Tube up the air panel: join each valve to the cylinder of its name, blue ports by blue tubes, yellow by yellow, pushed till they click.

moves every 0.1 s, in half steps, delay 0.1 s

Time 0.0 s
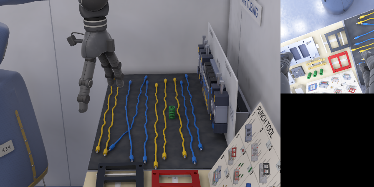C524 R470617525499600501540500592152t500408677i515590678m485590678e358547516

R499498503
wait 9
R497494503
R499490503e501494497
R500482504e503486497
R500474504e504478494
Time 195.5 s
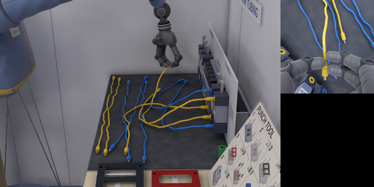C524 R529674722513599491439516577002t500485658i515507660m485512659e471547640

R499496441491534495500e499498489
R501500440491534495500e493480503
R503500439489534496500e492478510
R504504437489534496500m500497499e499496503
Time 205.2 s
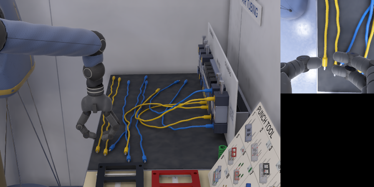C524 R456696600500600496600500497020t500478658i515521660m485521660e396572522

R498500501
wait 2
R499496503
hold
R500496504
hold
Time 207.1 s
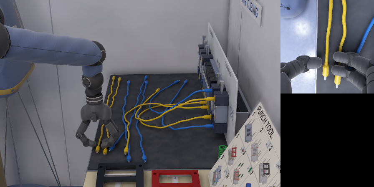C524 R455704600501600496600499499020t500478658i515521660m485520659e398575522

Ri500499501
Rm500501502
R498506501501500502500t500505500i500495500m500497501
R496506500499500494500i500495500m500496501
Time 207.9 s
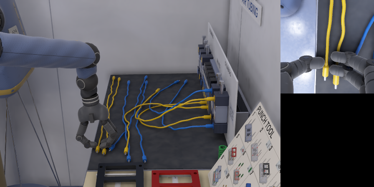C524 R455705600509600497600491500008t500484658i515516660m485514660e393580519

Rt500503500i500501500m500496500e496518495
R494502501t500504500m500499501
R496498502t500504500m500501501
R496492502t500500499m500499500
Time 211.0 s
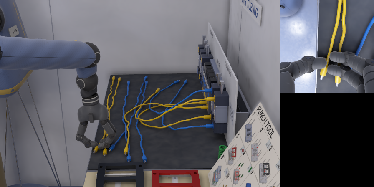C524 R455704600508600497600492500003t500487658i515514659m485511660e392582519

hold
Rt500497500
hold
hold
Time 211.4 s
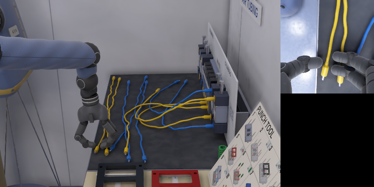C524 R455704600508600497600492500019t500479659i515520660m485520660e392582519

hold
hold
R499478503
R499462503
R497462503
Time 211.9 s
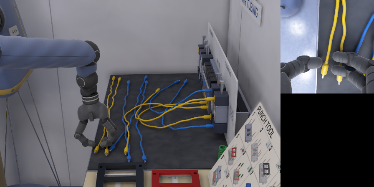C524 R455700600508600497600492500020t500478659i515520660m485520660e391581519

R497472503
R498484501
hold
hold
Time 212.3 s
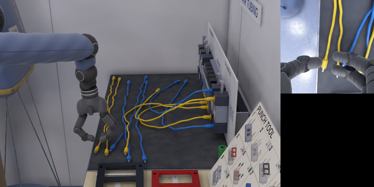C524 R455697600508600497600492500020t500478659i515520660m485520660e390580518

hold
R499506503500512500500
R498516501500522500500
R498524501500520500500
R496526502500512500500
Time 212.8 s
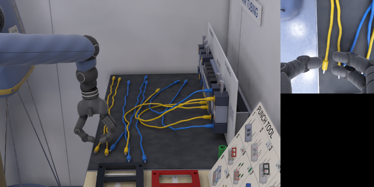C524 R455700600507600496599492490020t500478659i515520660m485520660e392581519

R496524502500506500500e506506504
R498518501
R499506503500500500500
hold
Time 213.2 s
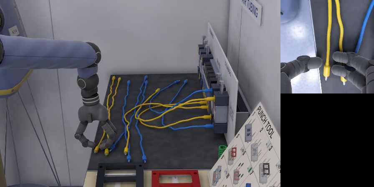C524 R455705599507600496599493486019t500478658i515520660m485520660e393581520

hold
R498500501
R498502501499500498500t500506500i500495500m500495500
R496502502499500494500
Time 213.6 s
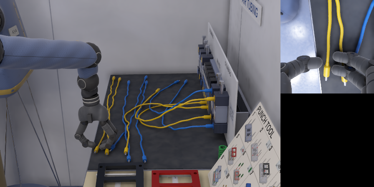C524 R455705599507600496599493486019t500479658i515520660m485520660e393581519

R496502502498500492500i500495500
R496504502t500503501i500495500m500495500
Ri500495500m500495500
R499502503i500495500
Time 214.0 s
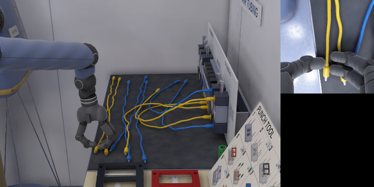C524 R454705599510599495598489486007t500486657i515515660m485514660e392582519

R499500503t500502501i500495500m500501500
Rt500503501i500495500
R496496502i500495500m500502500
R496490502t500504501i500499500
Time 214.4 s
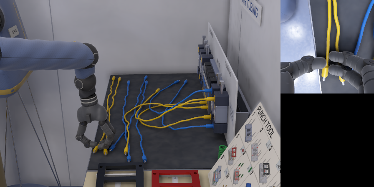C524 R455705600510599495598489486003t500487658i515512661m485515660e392582519

R496480502t500505500i500500499
R499470503
R499462503t500505499
R497458503t500502498i500496498m500498499
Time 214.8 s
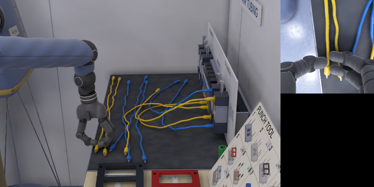C524 R455700599510599495598489486002t500490660i515513661m485516661e390581518

R496466502t500503497i500494498m500496499
R499482503
R501494502
Ri500496498
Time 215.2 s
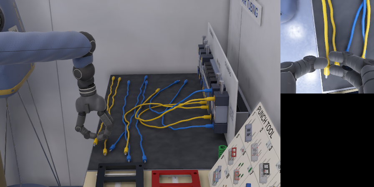C524 R454695600510599495598489486001t500490660i515511661m485515660e389580518

Rm500497498
hold
R505490502
R521480502e503486503
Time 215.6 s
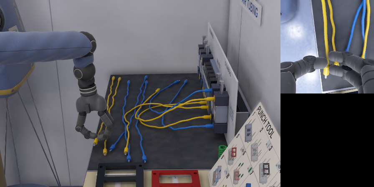C524 R455695599510599495598489486001t500489659i515511661m485514660e389580518

R539468504t500505497i500495498
R555458505i500495497m500497498
R568450508499494503500t500505496m500496498
R578444512500484504500i500495497e542464525
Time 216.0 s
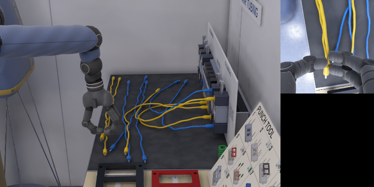C524 R463689600510599495598489486000t500490659i515511661m485514660e394575521

R580442516501474506500e547460531
R575446518499468507500e552464536
R567454522497464508500e554454541
R562458524498464510500e557440551
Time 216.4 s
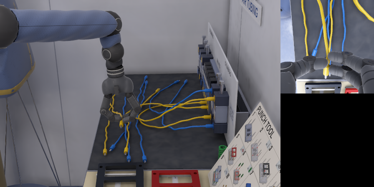C524 R480678602506600497600494503000t500490659i515511661m485514660e405566528

R558460526497464508500e556444554
R555464528497464508500
R553468528495464509500
R550472532494464507500e558450568
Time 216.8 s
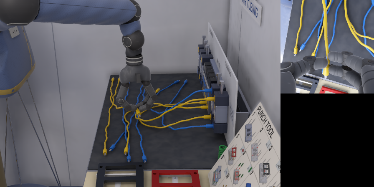C524 R495669608499600495594502534000t500490659i515511661m485514660e421553542

R548474537494464507500e556438578
R547472540493464508500e555452576
R544476542493464508500e557474571
R543480544494464505500e554480570
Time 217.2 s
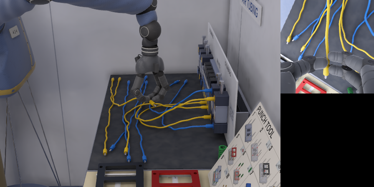C524 R506664615495599490581510558000t500490659i515511661m485514660e433542559

R539484546494464505500e552480573
R536488549492464506500
R534490555491464504500
R533494557491464504500
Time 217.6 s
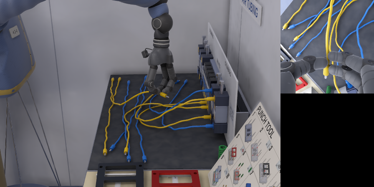C524 R515662625493598483561517577000t500490659i515511661m485514660e444537575

R531498558491464504500
R529502562490464502500e543490584
R528506564489464501500e540490585
R525508568489464501500
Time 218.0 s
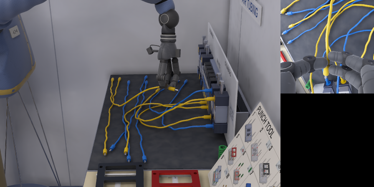C524 R522662638496597475537525589000t500490659i515511661m485514660e453534594

R524514571490464502500
R525520572489464501500
R526530576491464500500e536514587
R526536580491466500500
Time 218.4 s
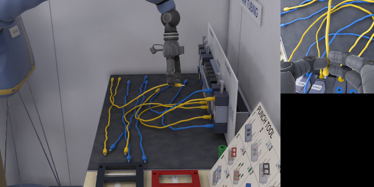C524 R528666651502595468515531594000t500490659i515511661m485514660e459535607

R530544583493476499500
R535558581497488497500
R542562567
R542558547e532556560
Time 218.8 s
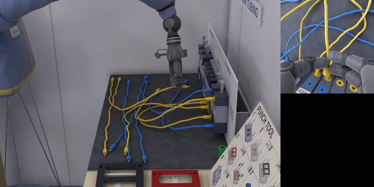C524 R535677668507593464497536593000t500490659i515511661m485514660e467541626

R539548526
R534536511
R527526501
R521516497e512536503
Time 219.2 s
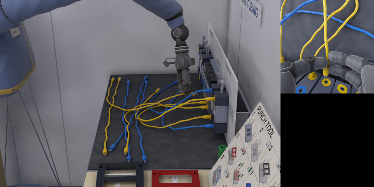C524 R545689675508593464497536593000t500490659i515511661m485514660e473553637

R513508499e510532498
hold
hold
hold
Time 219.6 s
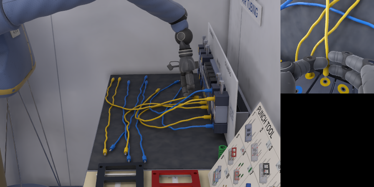C524 R547691674508593464497536593000t500490659i515511661m485514660e474556636

hold
R504496500500496500500
R511496499501494502500
R513496500500494500500
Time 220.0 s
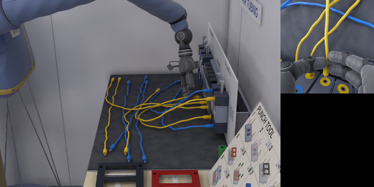C524 R548691674509593465496536593000t500490659i515511661m485514660e474556636

R510498502500498500500
R507498501
R504500500
R504502500
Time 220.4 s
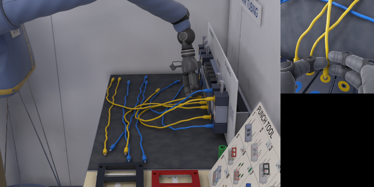C524 R551691674509593465494535593000t500490659i515511661m485514660e474557637

R504502500
R505502502
R504502505
R503500503
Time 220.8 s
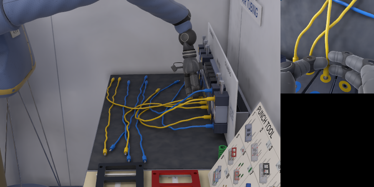C524 R552692674509593465494535593000t500490659i515511661m485514660e475558638

hold
R501496502
hold
Rt500507496i500494496m500496498
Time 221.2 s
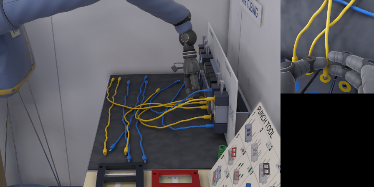C524 R552692674509593465494535593000t500490659i515511661m485514659e475558638

R506494499t500511494i500490495m500492497
R511494499t500513492i500488493m500490495
R513494500
R513496500
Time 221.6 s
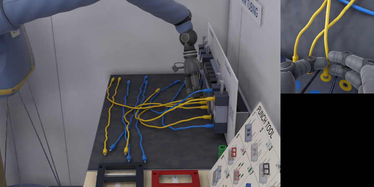C524 R553692673509593465494535593000t500491658i515510661m485514660e475559638

R516494501t500512492
R521494502
R522496501
R521496502
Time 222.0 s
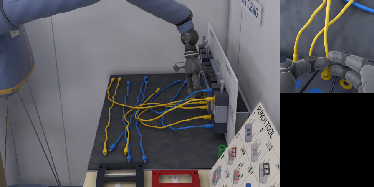C524 R555692673509593465494535593000t500491658i515510661m485514660e475560640

R520494500
R522496499
hold
hold
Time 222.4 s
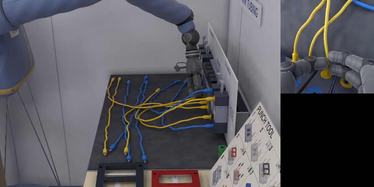C524 R555692673509593465494535593000t500491658i515510661m485514660e476560640

R513496500
R507496501
R499498503
R493498503
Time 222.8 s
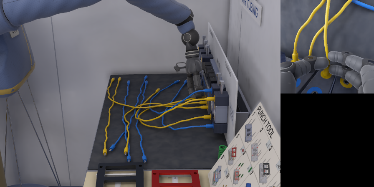C524 R555692673509593465494536593000t500491658i515510661m485514660e475560639

R493498503
hold
hold
R496498502t500510493i500490494m500491495e503506512
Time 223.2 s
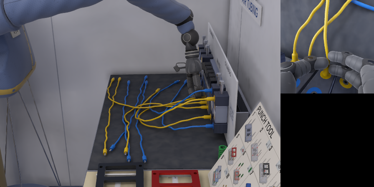C524 R555692674509593465494535593000t500491658i515510661m485514660e475559638

R499496503t500501497i500498497m500497498
Rt500491500i500507499m500504500
R497492503t500487500i500510499m500507500
R485482507t500488501i500510500m500508501
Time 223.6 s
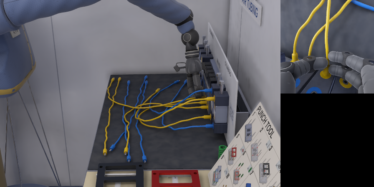C524 R555692674509593465494535593006t500486658i515514660m485515659e475558639

R471470509t500493501i500506501m500504501
R459456510t500498500
R446444507500502500500i500500501
R435436497503510501500t500501500i500499500e480454467
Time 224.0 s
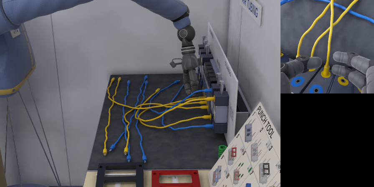C524 R549687675509593465494535593021t500477659i515521660m485521660e473553637

R428434483505520502500e475450456
R428444467505528502500e471444456
R434456458507534501500e471454447
R440468451508536503500e477478431
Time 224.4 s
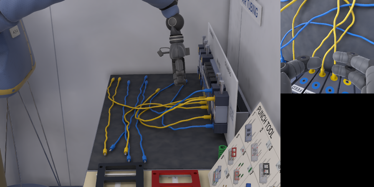C524 R533673670505594467509532594020t500478659i515520660m485521660e465538623

R444478446508536503500e478496420
R450484444509536500500e479504417
R454488444509536500500e477508416
R457492445508536498500
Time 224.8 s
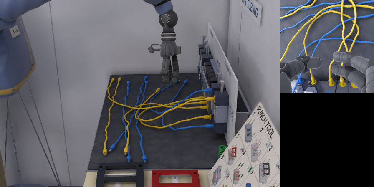C524 R523669660498596473531527591020t500478659i515520660m485521660e461536609

R459496444506536499500
R462498443506536499500
R465500443507536497500
R465502443507536497500e466518421
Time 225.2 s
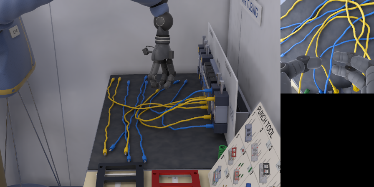C524 R514668648493598479555521581020t500478659i515520660m485521660e454538591

R465504443507536497500e463518425
R468506444506534495500e460520424
R469508442504534494500
R469510442504536494500
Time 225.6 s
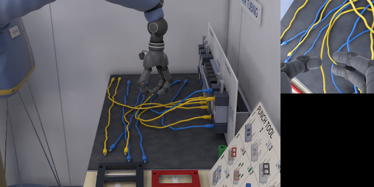C524 R506670634492599487577514562020t500478659i515520660m485521660e442543569

R469512442505536496500
R470512439504534494500
R469514437504534494500e444528427
R468518436504534494500e440528428
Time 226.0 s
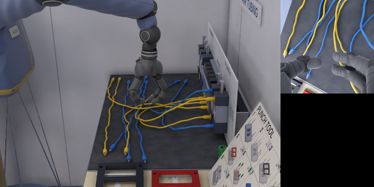C524 R500673622493599492590509542020t500478659i515520660m485521660e434548557

R467522434503534492500e439536429
R467526429503536492500e438540432
R467530423501534493500e434554429
R465538419499526494500
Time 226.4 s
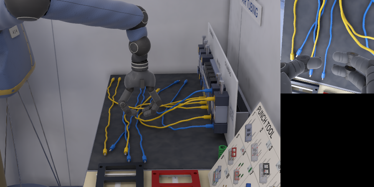C524 R493679605498600496599503513020t500478659i515520660m485521660e417557538

R467544418500518496500
R472544429499510498500
R477542445
R484538461
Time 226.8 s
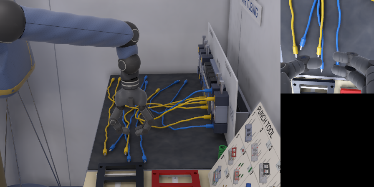C524 R487688589500600497600500502020t500478659i515520660m485521660e407565529

R488534475e485518487
R493526485
R496518495
R498508501
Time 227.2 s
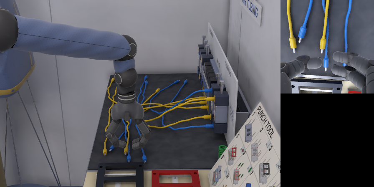C524 R485696583500600496600500502020t500478659i515520660m485521660e403569526

hold
hold
hold
hold
R496506502500496500500
